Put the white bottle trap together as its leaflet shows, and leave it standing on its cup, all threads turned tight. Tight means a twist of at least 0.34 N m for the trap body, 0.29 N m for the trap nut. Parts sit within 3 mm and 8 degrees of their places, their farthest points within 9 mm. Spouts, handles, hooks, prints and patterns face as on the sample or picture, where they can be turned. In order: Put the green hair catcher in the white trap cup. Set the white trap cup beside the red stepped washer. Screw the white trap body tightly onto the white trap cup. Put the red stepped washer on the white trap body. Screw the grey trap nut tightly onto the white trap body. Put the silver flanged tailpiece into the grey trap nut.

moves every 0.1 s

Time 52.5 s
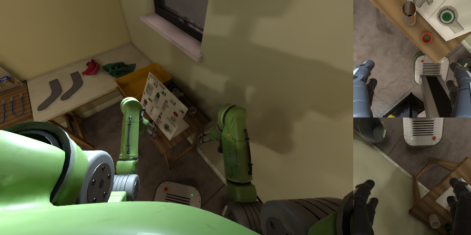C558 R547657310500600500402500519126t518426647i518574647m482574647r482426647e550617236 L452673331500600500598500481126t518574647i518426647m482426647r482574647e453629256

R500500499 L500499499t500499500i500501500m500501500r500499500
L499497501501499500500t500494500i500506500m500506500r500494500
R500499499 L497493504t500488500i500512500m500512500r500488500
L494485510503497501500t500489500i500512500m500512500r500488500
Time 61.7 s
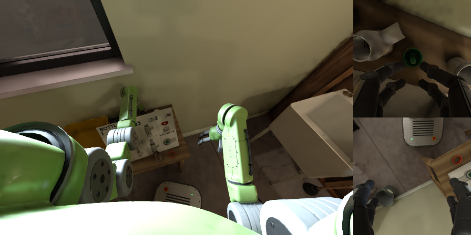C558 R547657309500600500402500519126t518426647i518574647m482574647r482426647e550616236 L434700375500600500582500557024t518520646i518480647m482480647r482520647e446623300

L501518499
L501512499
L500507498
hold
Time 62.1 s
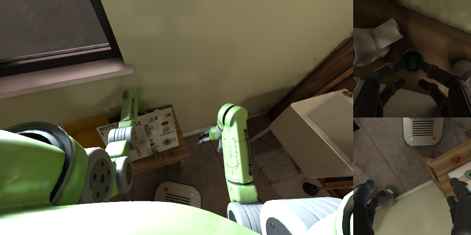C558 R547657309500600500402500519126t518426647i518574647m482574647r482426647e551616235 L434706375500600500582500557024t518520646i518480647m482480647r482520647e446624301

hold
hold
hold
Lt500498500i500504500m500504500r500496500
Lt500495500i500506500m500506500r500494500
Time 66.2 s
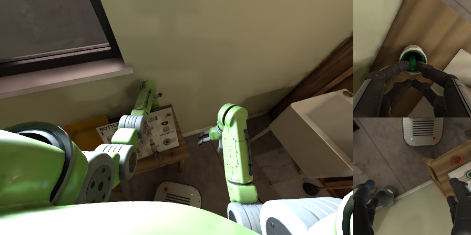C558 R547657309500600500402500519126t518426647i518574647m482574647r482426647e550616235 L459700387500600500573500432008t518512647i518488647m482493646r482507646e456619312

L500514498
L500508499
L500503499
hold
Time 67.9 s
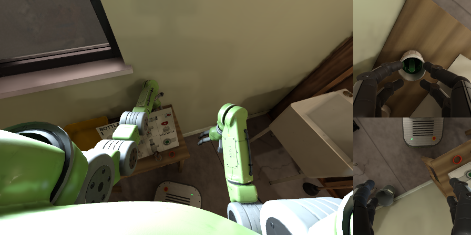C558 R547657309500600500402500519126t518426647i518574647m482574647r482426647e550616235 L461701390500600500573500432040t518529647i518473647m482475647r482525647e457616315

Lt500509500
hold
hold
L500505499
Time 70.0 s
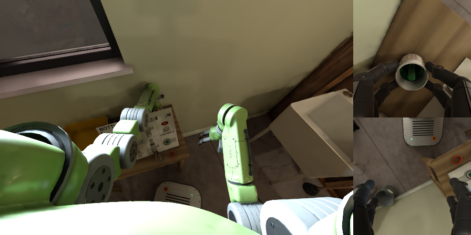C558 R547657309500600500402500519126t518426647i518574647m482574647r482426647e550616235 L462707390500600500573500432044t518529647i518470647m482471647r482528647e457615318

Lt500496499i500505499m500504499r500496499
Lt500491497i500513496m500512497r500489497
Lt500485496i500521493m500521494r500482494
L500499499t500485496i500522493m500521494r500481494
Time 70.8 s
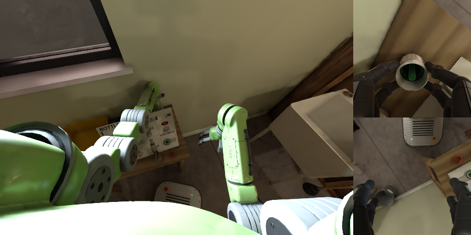C558 R547657309500600500402500519126t518426647i518574647m482574647r482426647e550616235 L463704389500600499573500432041t519528646i518471646m482474646r482526646e458615317

L531478491494502505500
L540478489493504507500
L546479487493507506500
L550480485494508505500
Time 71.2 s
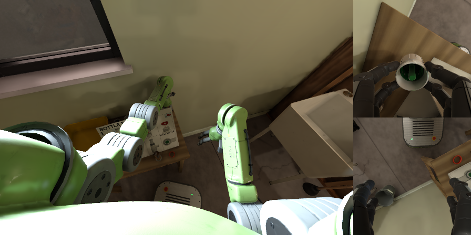C558 R547657309500600500402500519126t518426647i518574647m482574647r482426647e550616235 L480695384490599490568499426041t519528646i518471646m482474646r482526646e467610319

L550482482496509503500
L550483478497510501500
L547485473497511498500
L544487469497511496500
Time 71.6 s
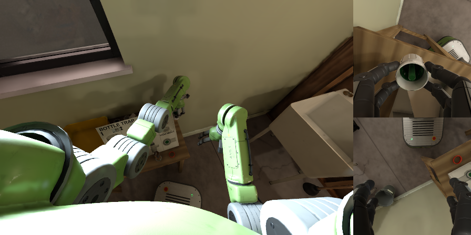C558 R547657309500600500402500519126t518426647i518574647m482574647r482426647e550616235 L498689377487598487558497418041t519528646i518471646m482474646r482526646e478607315

L540492464497511495500
L535497459497511494500
L530501455496511493500
L524504451495511492500
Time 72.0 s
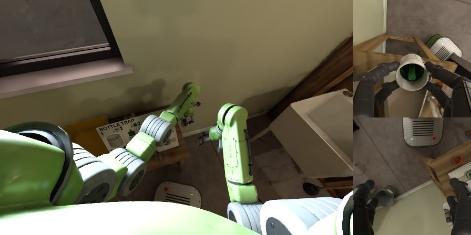C558 R547657309500600500402500519126t518426647i518574647m482574647r482426647e550616235 L515687358494599485541489410041t519528646i518471646m482474646r482526646e481610304

L518507448495511493500
L512511447496511494500
L506513447497510494500
L499514447499509495500
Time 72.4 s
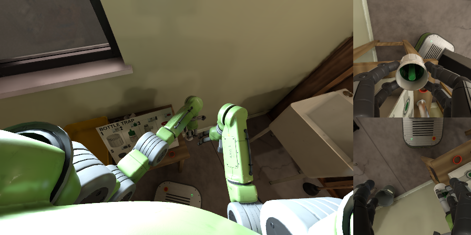C558 R547657309500600500402500519126t518426647i518574647m482574647r482426647e550616236 L520692336499598481526482405041t519528646i518471646m482474646r482526646e477616288

L492514449503508497500
L485515453506507498500
L480517462509505499500
L477517473512503500500
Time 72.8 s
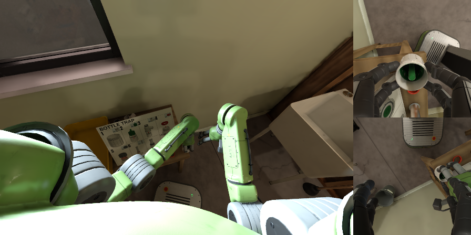C558 R547657310500600500402500519126t518426647i518574647m482574647r482426647e550616236 L514699319500600492517492402041t519528646i518471646m482474646r482526646e465623269

L480516484510502500500
L489515493506501500500
L496512499
hold
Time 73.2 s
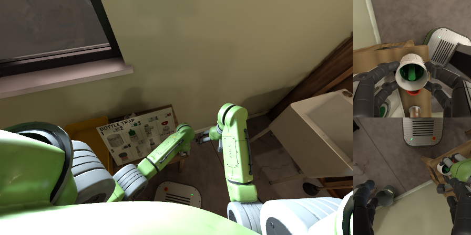C558 R547657310500600500402500519126t518426647i518574647m482574647r482426647e550616236 L510704317500600500515500401041t519528646i518471646m482474646r482526646e459626261

L500500500
hold
hold
hold
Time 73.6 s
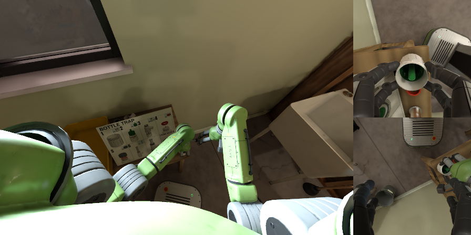C558 R547657310500600500402500519126t518426647i518574647m482574647r482426647e550616236 L510704317500600500515500401041t519528646i518471646m482474646r482526646e459626261

L499505499
L499509499
L499509499
L500505499
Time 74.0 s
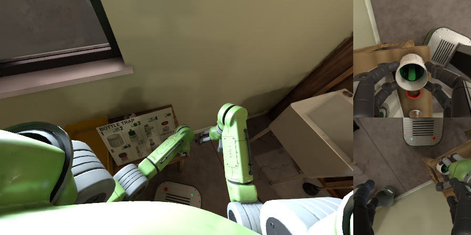C558 R547657310500600500402500519126t518426647i518574647m482574647r482426647e550616236 L510708317500600500515500401041t519528646i518471646m482474646r482526646e459627261

L500503499
hold
hold
hold
L500499500
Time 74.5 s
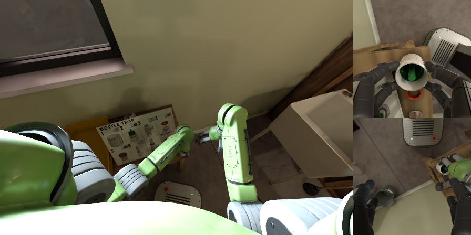C558 R547657310500600500402500519126t518426647i518574647m482574647r482426647e550616236 L510708317500600500515500401041t519528646i518471646m482474646r482526646e459627262

hold
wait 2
Li501521494m501518495r501482494
hold
hold
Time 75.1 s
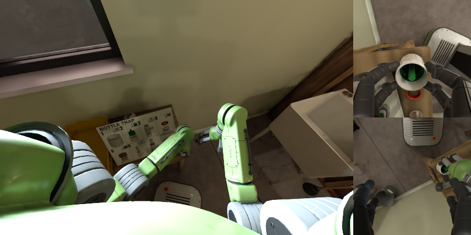C558 R547657310500600500402500519126t518426647i518574647m482574647r482426647e550616236 L510708317500600500515500401041t519528646i518471646m482474646r482526646e459627262

hold
L500500499i501521494m501518494r501482494
Li501521494m501518494r501482494e496523495
Li501521494m501518494r501482494
Lt499485496i501521495m501518495r501482495
Li501521495m501518495r501482495e495526495
Rt500502500i500498500m500498500r500502500 Lt499488497i501517496m501514496r501485496e495526495
Rt500508500i500492500m500492500r500508500 L499501498t500496499i500507499m500506499r500494499
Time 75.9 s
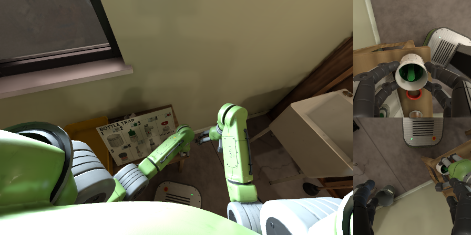C558 R547657310500600500402500519126t518428647i518572647m482572647r482428647e550616236 L510708317500600500515500401041t519528646i518471647m482473646r482526646e459627262

Rt500512500i500488500m500488500r500512500 L499502498501499500500t500501500i500500499m500500499r500501500
Rt500511500i500489500m500489500r500511500 Lt500501500i500499500m500499500r500501500
Rt500508499i500489499m500489499r500511499 L499501498500499500500t500502500i500499500m500499500r500502500
Rt500506500i500489500m500489500r500511500 Lt500502500i500499500m500499500r500502500
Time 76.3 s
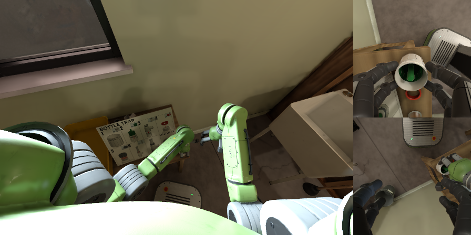C558 R547657310500600500402500519100t518441647i518557647m482557647r482443647e550616236 L510708317500600500517500401046t519530646i518468647m482471646r482528646e459627261

Rt500505500i500489500m500489500r500511500 L500499499500499500500t500505500i500496500m500495500r500506500
Rt500506500i500489500m500489500r500511500 L500493499t500506500i500494499m500492500r500507500
Rt500507500i500496500m500496500r500504500 L499487499t500504500m500494500r500506500
R499501499502497496500t500508500i500496500m500496500r500504500 L494481499500500501500i500498500
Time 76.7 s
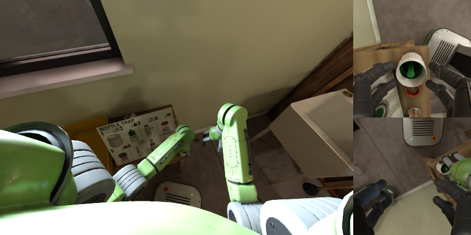C558 R547657310500600500402500519083t518448647i518547647m482547647r482453647e550616236 L510705317500600500517500402056t519535646i518464646m482465646r482534646e458626261

R499503500503494490500t500503500i500499500m500499500r500501500e500509497 L488477498
R497506501506491483500t500505500i500485499m500485499r500515499 L477476498502499502500
R496509503508487477500t500499500i500499500m500499500r500501500 L467476498503498503500i500501500
R495512504509484473500t500503500i500501500m500501500r500499500 L460473500504497503500
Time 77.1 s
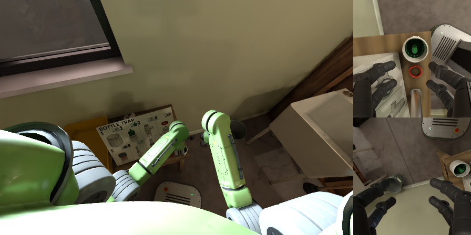C558 R547660311526596511404526505072t518453647i518540647m482540647r482460647e551619234 L499694316497600503519504402056t519536646i518463646m482464646r482535646e453622255

R494514505510483472500 L457470501505497503500
R493516506511483472500t500503500 L458466504505496503500
R493517507511483473500 L462463507506496502500
R494518508512483474500 L465460510506495502500
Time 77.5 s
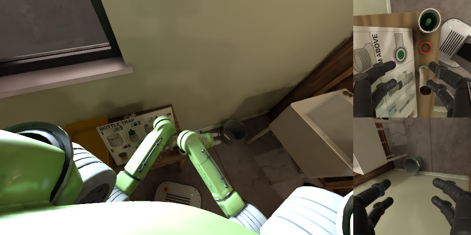C558 R546665315554578531419559491073t518455647i518544647m482544647r482456647e554625231 L484681319495599510524511403056t519536646i518464646m482464646r482535646e448617246

R495518508512483474500 L467459511506495502500
R496517509513482475500 L469457514507494501500
R496516509513482475500 L471457516507494501500
R497515509513482476500 L473456519507494500500
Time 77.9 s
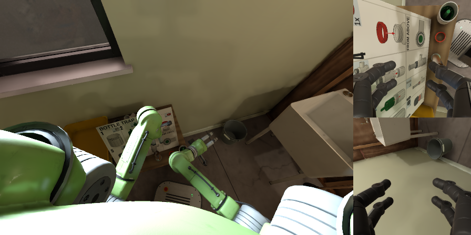C558 R544672320567543561455588488073t518455647i518544647m482544647r482456647e557631230 L469661325493598520532521408056t519536646i518464646m482464646r482535646e448614241

R499513509513481476500 L474457521507494500500
R501512508513481475500 L474458523507494500500
R501511506513481475500 L474460525507494499500
R501511504512481474500 L473463527506493499500
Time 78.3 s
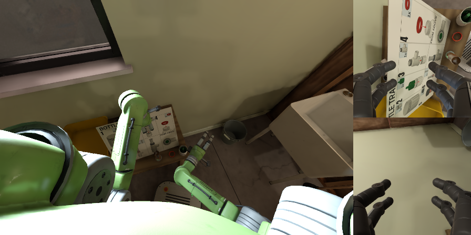C558 R543675324556507583491600498073t518455647i518544647m482544647r482456647e560635228 L458644336493595529540530413056t519536646i518464646m482464646r482535646e452612245

R500500500500500500500e503504496 L500500500500500500500e500500500
Re499497502
hold
hold
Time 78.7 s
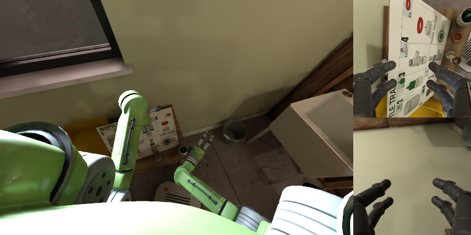C558 R543676324558511581487599496073t518455647i518544647m482544647r482456647e560636228 L460646335493596529539529413056t519536646i518464646m482464646r482535646e452612245

hold
R501499499500500500500 L500499500
R501501500501498497500 L499496503502500501500t500495500i500505500m500505500r500496500e500504503
R501503500503494492500e501501499 L496493509504500503500e501510505
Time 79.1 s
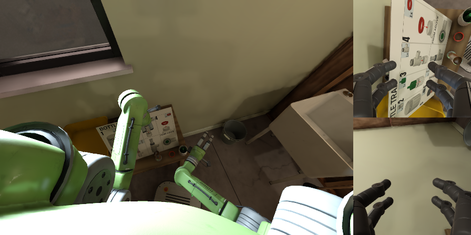C558 R543675324556508582490599497073t518455647i518544647m482544647r482456647e560636228 L459644336492595530539531413052t519533646i518466646m482466646r482534646e452611245

R501506501506490485500e501497499 L490489517509499506500t500499500i500501500m500501500r500499500e501518509
R501507501508486480500e499496500 L485485526514497508500t500496499i500507499m500507499r500493499e502524513
R500510499509484476500 L480487533513496508500t500499500i500502500m500501500r500499500
R498510498508483475500e500503497 L476489538509495507500t500495499i500507499m500506499r500494499e505514529
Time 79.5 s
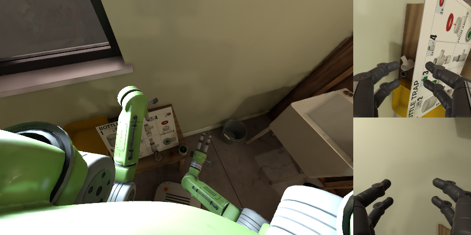C558 R543677325538484591519598509073t518455647i518544647m482544647r482456647e560635228 L452638348481588544539548421044t519530646i518470646m482470646r482530646e453619251

R496511496507482474500 L472496540504494504500t500501501i500499501m500499501r500501501
R494512494507482473500 L469504539499493501500
R490513492507482473500 L467513535496493498500
R487514490506482473500 L466521531494493495500
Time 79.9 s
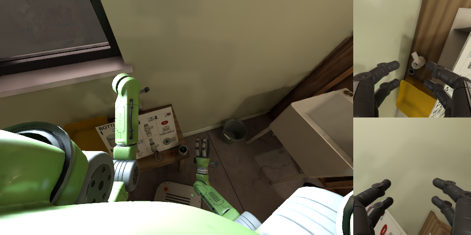C558 R539682322504467594550582526073t518455647i518544647m482544647r482456647e557638225 L439642363477589540546546424045t519531647i518470647m482470647r482530647e453619267

R484514489506481474500 L466529524493493493500r500501500
R482514489506481474500 L467534519492493493500
R482513490506481475500 L469538513492493492500
R483514490506481476500 L470540509493493492500
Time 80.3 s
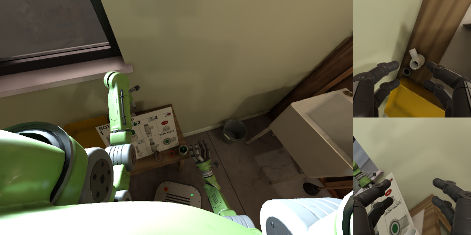C558 R531688318467465588566558548073t518455647i518544647m482544647r482456647e551642225 L426656371484595527558531425045t519531647i518470647m482470647r482531647e450618280

R486514491505480477500 L472542505493494492500
R489515492505479476500 L473542503492495492500
R493515493505479476500 L475542501492495492500
R496516494504479476500 L478540501492496493500
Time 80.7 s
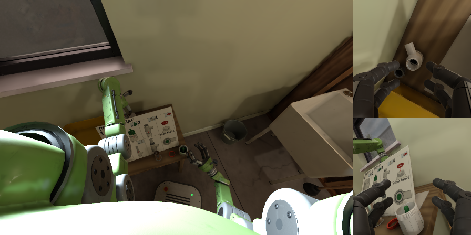C558 R526695314438475574565535567073t518455647i518544647m482544647r482456647e549644232 L416672372492598516566517427045t519531647i518470647m482470647r482531647e443618289

R499516495504480476500 L483536500493497495500
R501516495504480476500 L488530500495499497500
R501514496504480476500 L493524499
R501512498504481477500 L498517498500500500500
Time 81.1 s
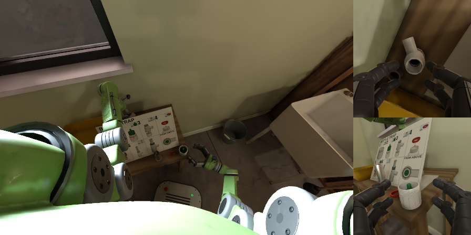C558 R525703311413501550550509586073t518455647i518544647m482544647r482456647e552644237 L410686372497600507568507427045t519531647i518470647m482470647r482531647e439619295

R500509499503485482500 L500509498500499500500
R500506500502489488500
R500503500501494494500
hold
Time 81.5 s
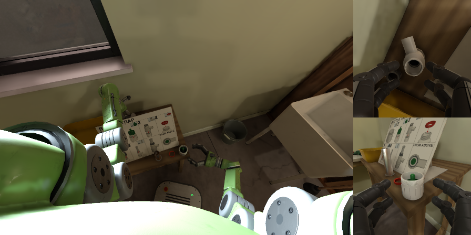C558 R524706311409513538539501592073t518455647i518544647m482544647r482456647e553644240 L410688373497600507569507428045t519531647i518470647m482470647r482531647e438619296

hold
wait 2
R500499499
L501497499
R500498498 L501496499
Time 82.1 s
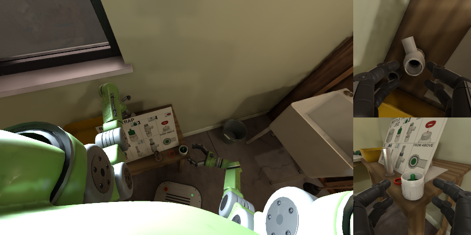C558 R524706311408513538538501592073t518455647i518544647m482544647r482456647e553644240 L410687373497600507569507428045t519531647i518470647m482470647r482531647e438619296

hold
hold
hold
R498502501e505493509 L500503498499500499500e499494504
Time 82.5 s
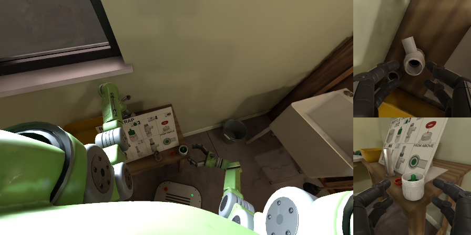C558 R524706311408513538538501592073t518455647i518544647m482544647r482456647e553644240 L410687373497600507569507428045t519531647i518470647m482470647r482531647e438619296

R493504503e505493511 L500507498497500499500
R486506506501499499500e503496510 L500510500497500499500
R481508508e500501508 L501513499497501499500
R479507509e499501508 L501512499497501499500
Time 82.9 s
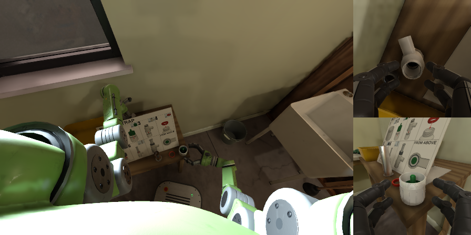C558 R518710314408514537537500593073t518455647i518544647m482544647r482456647e554643244 L410693372499600502568502427045t519531647i518470647m482470647r482531647e437619299

R480506508e499500508 L501512499497500499500
R485503506e499501505 L501511498e498499506
R490502503 L500508498
L500503499
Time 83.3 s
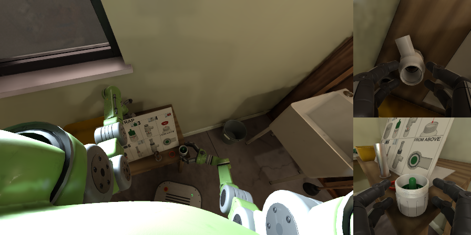C558 R512712316408514537538500593073t518455647i518544647m482544647r482456647e554643246 L410697372500600500568500427045t519531647i518470647m482470647r482531647e437618301

R499500499
hold
hold
Rt500503500i500497500m500497500r500503500 Lt500496500i500504500m500503500r500497500
Rt500505500i500495500m500495500r500505500 Lt500494500i500506500m500505500r500495500
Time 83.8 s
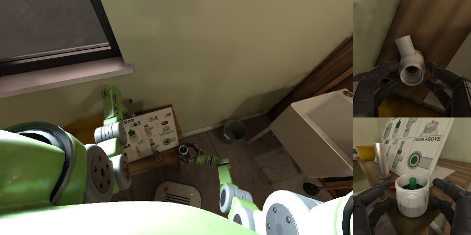C558 R512712316408514537538500593070t518457647i518543647m482543647r482457647e554643246 L410697372500600500568500427042t519529647i518471647m482471647r482530647e436618301

Rt500505500 Lt500494500m500505500r500495500
Rt500505500i500495500m500495500r500505500 Lt500494500i500506500m500505500r500495500
Rt500505500i500495500m500495500r500505500 Lt500494500i500506500m500505500r500495500
Rt500505500i500495500m500495500r500505500 Lt500494500i500506500m500505500r500495500
